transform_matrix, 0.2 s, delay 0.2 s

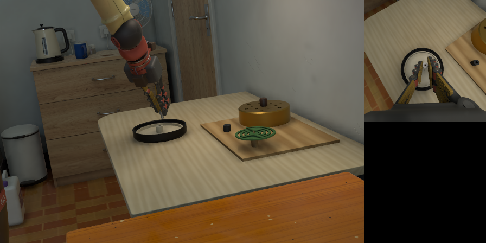R 553 493 90, 24 48 -84, 89 -45 0, 14. Camera 505 -918 417, 7 96 -26, 99 -11 -11
matrix: 0.376 0.894 0.244 0.553 0.753 -0.448 0.482 0.493 0.540 0.002 -0.842 0.090; gripper: 0.014

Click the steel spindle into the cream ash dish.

matrix: 0.373 0.897 0.240 0.541 0.751 -0.443 0.490 0.498 0.545 -0.003 -0.838 0.077; gripper: 0.000
